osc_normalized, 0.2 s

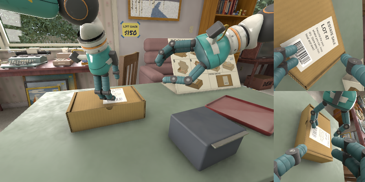R 481 -179 179, 37 81 -45, 68 9 73, 40, tips 0 -29 146, 12 28 146, -12 28 147. L 568 -42 114, 48 -23 -85, 75 -39 53, 71, tips 0 44 146, 12 -44 147, -12 -43 147. Base. Camera 193 -24 249, 89 -24 -39, -26 -97 0

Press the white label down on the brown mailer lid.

[0.000, 0.000, 0.000, 0.000, 0.000, 0.000, 0.37, 0.000, 0.000, 0.000, 0.000, 0.000, 0.000, 0.000, 0.000, 0.000, -0.005, 0.010, -0.080, 0.000, 0.000, 0.000, -0.12, 0.000, 0.000, 0.000, 0.000, 0.008, 0.001, 0.000, 0.000, 0.000, 0.000, 0.000, 0.000]
